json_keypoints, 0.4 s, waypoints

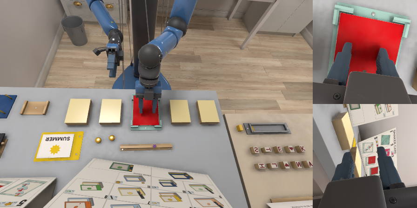R 420 -147 929, 100 0 0, 0 0 100, 40. L 589 8 897, 41 0 -91, 1 -100 0, 42. Base. Camera 869 -24 1459, -47 11 -87, 4 99 10
{"right": {"points": [299.8, -147.4, 928.8, 420.0, -147.0, 899.5, 419.7, -147.3, 959.2]}, "left": {"points": [539.4, 7.9, 1006.4, 588.7, -23.1, 896.9, 588.3, 39.0, 896.8]}, "base": [0.0, 0.0, 0.000]}

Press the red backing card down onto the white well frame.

{"right": {"points": [300.0, -147.4, 929.1, 420.1, -147.1, 899.3, 420.0, -147.4, 959.0]}, "left": {"points": [519.2, 7.7, 988.3, 567.3, -23.2, 878.3, 566.9, 38.9, 878.3]}, "base": [0.2, -0.1, 0.000]}
